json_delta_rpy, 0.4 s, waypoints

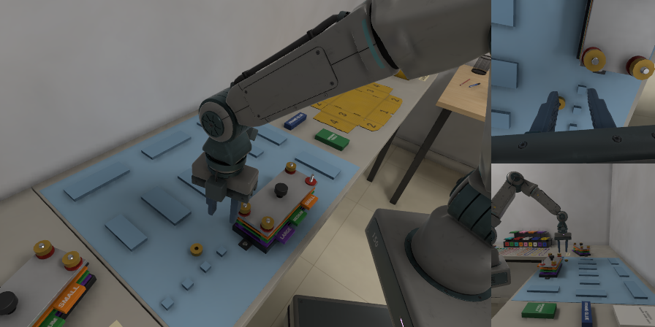R 519 -26 94, 0 0 -100, -95 32 0, 37. Base. Camera 483 361 543, 0 -77 -63, -99 -8 9

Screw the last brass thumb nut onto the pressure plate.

{"arm": {"position": {"x": 45.0, "y": 35.4, "z": -31.9}, "rotation": {"roll": 0.1, "pitch": -0.2, "yaw": 50.1}}}
